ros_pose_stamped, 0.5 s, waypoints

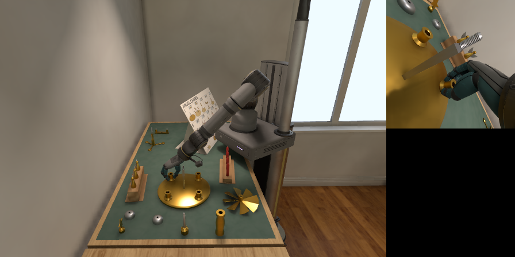R 515 58 829, 2 -20 -98, 96 -27 7, 15, tips 12 24 104, 20 51 105, 4 53 105. Base. Camera 831 808 1414, -46 -79 -40, -86 50 -1
pose: {position: {x: 0.5153, y: 0.0580, z: 0.8293}, orientation: {x: 0.795, y: 0.598, z: -0.054, w: 0.088}}
gripper: {position: 0.0151}
thumb: {thumb_x: 0.0116, thumb_y: 0.0243, thumb_z: 0.1040}
index: {index_x: 0.0200, index_y: 0.0511, index_z: 0.1049}
middle: {middle_x: 0.0044, middle_y: 0.0529, middle_z: 0.1046}
base: {forward: 0.0000, left: 0.0000, turn_left: 0.000}

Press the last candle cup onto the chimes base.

pose: {position: {x: 0.5181, y: 0.0596, z: 0.8270}, orientation: {x: 0.795, y: 0.597, z: -0.054, w: 0.089}}
gripper: {position: 0.0026}
thumb: {thumb_x: 0.0135, thumb_y: 0.0313, thumb_z: 0.1025}
index: {index_x: 0.0190, index_y: 0.0482, index_z: 0.1040}
middle: {middle_x: 0.0054, middle_y: 0.0499, middle_z: 0.1037}
base: {forward: 0.0005, left: -0.0003, turn_left: 0.001}
